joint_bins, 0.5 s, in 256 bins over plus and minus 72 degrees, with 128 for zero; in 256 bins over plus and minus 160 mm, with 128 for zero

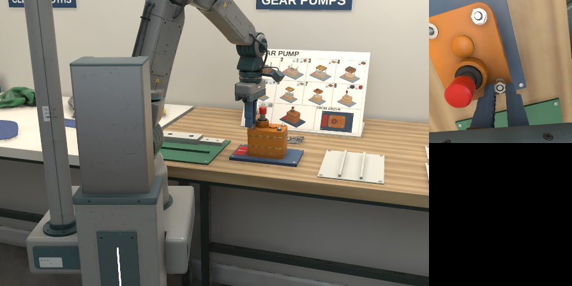R joints -83 -12 -126 119 -12 55 82, 323 -289 105, 0 0 -100, -88 47 0, 12. Torso joints 448. Camera -1068 -212 492, 95 2 -31, 2 -100 -1

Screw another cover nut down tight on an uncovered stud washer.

147 122 150 129 120 129 52 63 128
